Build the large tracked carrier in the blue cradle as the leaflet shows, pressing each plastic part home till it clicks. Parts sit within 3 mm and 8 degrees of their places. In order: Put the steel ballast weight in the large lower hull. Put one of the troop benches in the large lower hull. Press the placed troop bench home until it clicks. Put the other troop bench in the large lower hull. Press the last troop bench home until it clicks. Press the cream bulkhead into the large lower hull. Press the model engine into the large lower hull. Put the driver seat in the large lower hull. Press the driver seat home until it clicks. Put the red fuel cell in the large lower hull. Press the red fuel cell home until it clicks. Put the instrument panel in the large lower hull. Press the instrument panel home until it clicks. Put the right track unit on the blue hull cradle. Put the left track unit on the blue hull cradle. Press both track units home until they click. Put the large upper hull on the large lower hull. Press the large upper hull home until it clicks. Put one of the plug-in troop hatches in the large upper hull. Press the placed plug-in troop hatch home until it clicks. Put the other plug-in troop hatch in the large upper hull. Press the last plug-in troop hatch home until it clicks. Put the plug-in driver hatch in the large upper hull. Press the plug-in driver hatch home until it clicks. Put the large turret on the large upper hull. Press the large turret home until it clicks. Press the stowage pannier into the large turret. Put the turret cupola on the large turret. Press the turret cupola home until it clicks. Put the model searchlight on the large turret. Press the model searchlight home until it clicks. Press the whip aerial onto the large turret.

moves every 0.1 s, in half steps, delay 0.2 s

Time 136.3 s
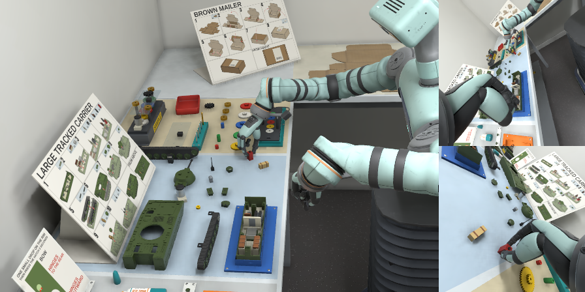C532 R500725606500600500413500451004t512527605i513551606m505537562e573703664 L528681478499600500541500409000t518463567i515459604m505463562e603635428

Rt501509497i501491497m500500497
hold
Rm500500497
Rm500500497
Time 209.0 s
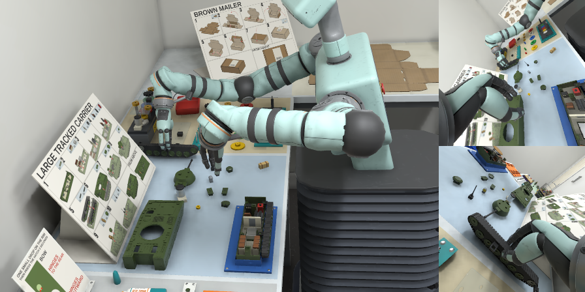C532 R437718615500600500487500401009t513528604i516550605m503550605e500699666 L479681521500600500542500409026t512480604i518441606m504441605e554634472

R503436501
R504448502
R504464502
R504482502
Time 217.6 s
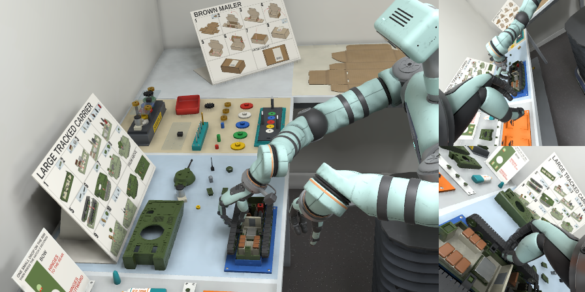C532 R488718514499600500401498512009t512527604i516549605m503550605e544688578 L526681456500600500542500409026t512480604i518441606m504441605e602634407

R504502502
R504502502
hold
hold
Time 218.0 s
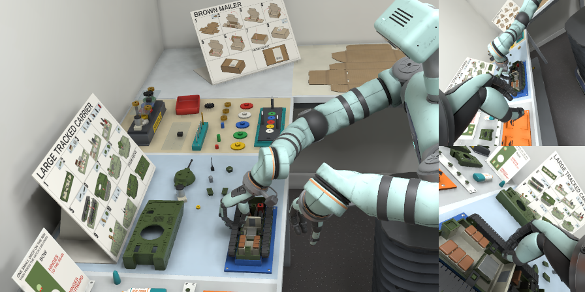C532 R489720514499600501401499512009t512528604i516550605m503550605e544689578 L526681456500600500542500409026t512480604i518441606m504441605e602634407

R503498501
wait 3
Rt502515495i500490496m500494497
Rt501505499i500497499m500498499
Rt500499500i500501500m500501500
Rt500499500i500501500m500501500
Rt500498500i500502500m500502500
Rt500498500i500502500m500502500
Rt500496500i500504500m500504500
Rm500504500
Rt501498500
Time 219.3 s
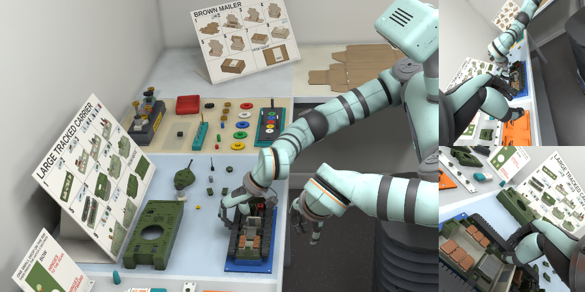C532 R489720514499600501401499512016t512525604i516553605m503553605e544689578 L526681456500600500542500409026t512480604i518441606m504441605e602634407

Ri501502500
Ri501501500
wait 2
R502484503
R504472502t500497500i500503500m500503500
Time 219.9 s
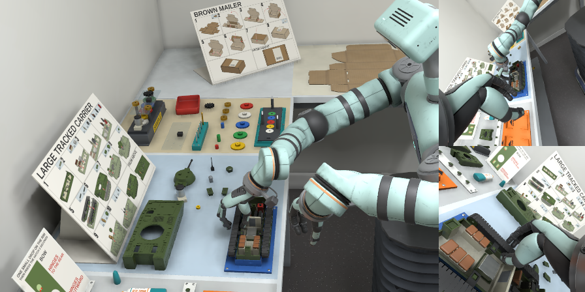C532 R489720514499600501401499512022t512522604i517556605m503557605e544689578 L526681456500600500542500409026t512480604i518441606m504441605e602634407

R513470502t500495500i500506500m500506500
R523472500t500497500i500503500m500503500
R533482501t500493500i500506500m500506500
R540492502499500498500t500497500i500502500m500502500e500506507
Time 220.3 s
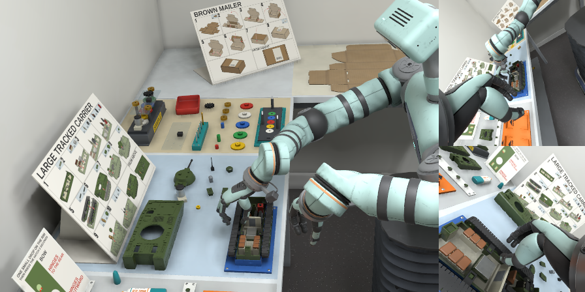C532 R489716514499600501401499512026t512520604i517559605m503559605e544688578 L526681456500600500542500409026t512480604i518441606m504441605e602634407

R538496501t500493500i500507500m500507500e498500508
R529496502t500489500i500511500m500511500e499496505
R517496501501500497500t500485500i500515500m500515500e498496501
R508498502e499498498
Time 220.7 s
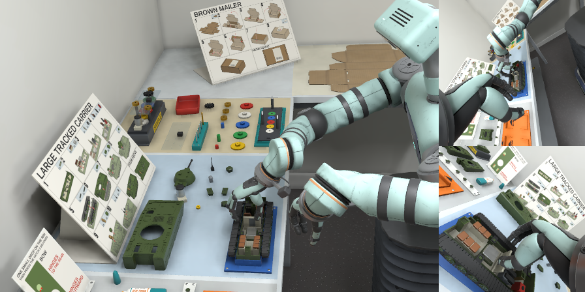C532 R497714514499600500401499512037t512515604i518564605m503564605e544689580 L526681456500600500542500409026t512480604i518441606m504441605e602634407

R504506502e498498501
R501512502e498496504
R501512502e499498503
R504508502
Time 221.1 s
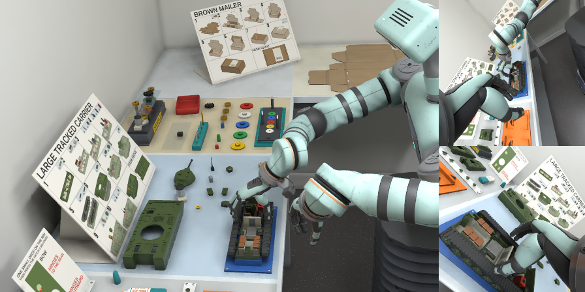C532 R499715514500600500401500512065t512501604i518578605m503578605e544688581 L526681456500600500542500409026t512480604i518441606m504441605e602634407

R504508502
R503510501499502498500
R501516502m501500500
R501520502499500494500t501500500
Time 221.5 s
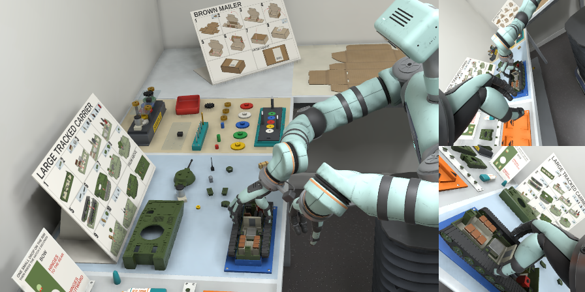C532 R499717514500600501401500512067t512500604i518579605m503579605e544689581 L526681456500600500542500409026t512480604i518441606m504441605e602634407

R501526502m501499501
R501530502500500493500
R501530502500500493500t501500501m501498502
Rt501500501
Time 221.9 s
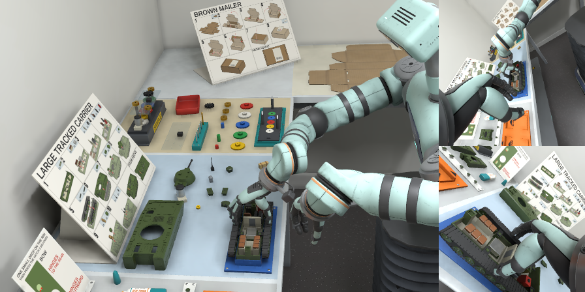C532 R499717514501600500401501513068t512499604i518579605m503580604e544689581 L527681456500600500542500409026t512480604i518441606m504441605e601634407

R501530502501500497500m500497502
R503530501501500502500
R505530501500500504500
R505530501501500506500m501498502
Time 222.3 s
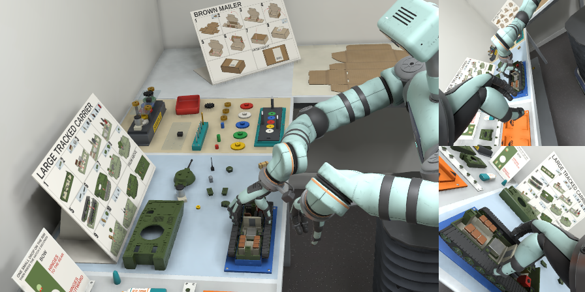C532 R499717514500600500401500513068t512499605i518579605m503580604e544689581 L527681456500600500542500409026t512480604i518441606m504441605e601635407

R505530501501498506500t502502500
hold
R503522501502500499500
R503514501501500495500
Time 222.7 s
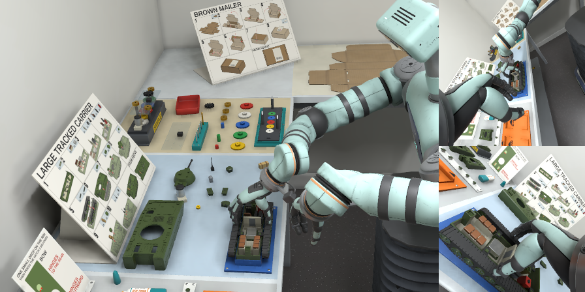C532 R499717514498600500401498513068t512498605i518579605m504579605e544689581 L527681456500600500542500409026t512480604i518441606m504441605e601635407

R503502501t501502501m500498502
R503492501
R503484501t500501500
R505476501t499499500
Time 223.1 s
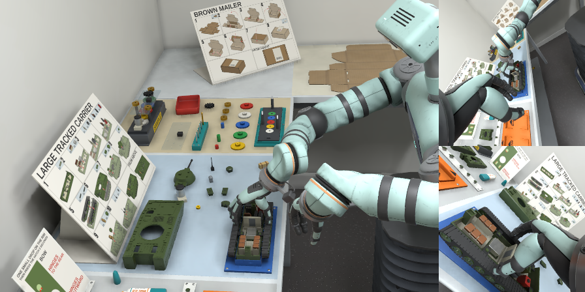C532 R499717514500600501401500513067t513499604i518579605m504580605e544689581 L526681456500600500542500409026t512480604i518441606m504441605e601635407

R505480501m500501499
hold
hold
Rm500501499
